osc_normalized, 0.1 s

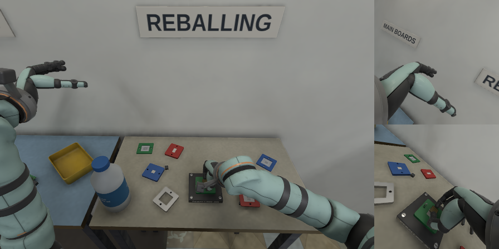R 414 -110 40, 1 21 -98, 100 -2 1, 6, tips 15 25 91, 15 51 92, 5 37 55. L 508 197 373, 69 -70 -19, -73 -67 -17, 81, tips 13 10 103, 18 -89 104, 3 -89 105. Base. Camera 94 -20 551, 76 -8 -64, -11 -99 0

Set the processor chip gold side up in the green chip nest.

[0.000, 0.000, -0.019, 0.000, 0.000, 0.000, 1.00, 0.000, 0.000, 0.000, 0.000, 0.000, 0.000, 0.000, 0.000, 0.010, 0.000, 0.000, 0.000, 0.000, 0.000, 0.000, -1.00, 0.000, 0.000, 0.000, 0.000, 0.000, 0.000, 0.000, 0.000, 0.000, 0.000, 0.000, 0.000]
